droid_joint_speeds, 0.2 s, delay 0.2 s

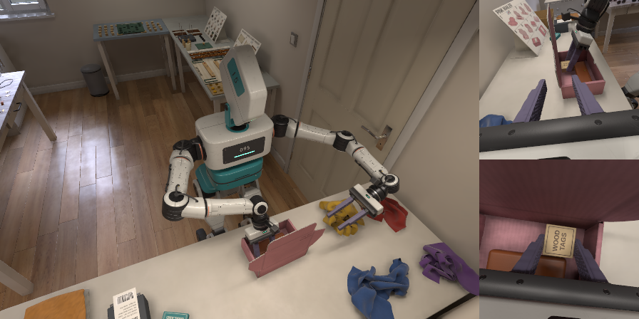R joints 99 25 -105 106 -110 73 -95, 518 -72 32, 41 0 -91, 0 -100 0, 57. L joints 85 51 -80 62 -32 82 -81, 559 197 194, 0 -91 -42, -100 0 0, 51. Torso joints 271. Base. Camera 895 -398 1054, -65 32 -69, 43 90 2

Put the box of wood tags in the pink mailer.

[0.00, 0.00, 0.00, 0.00, 0.00, 0.00, 0.00, 0.44, 0.00, 0.00, 0.00, 0.00, 0.00, 0.00, 0.00, 0.60, 0.000, 0.000, 0.000, 0.00]
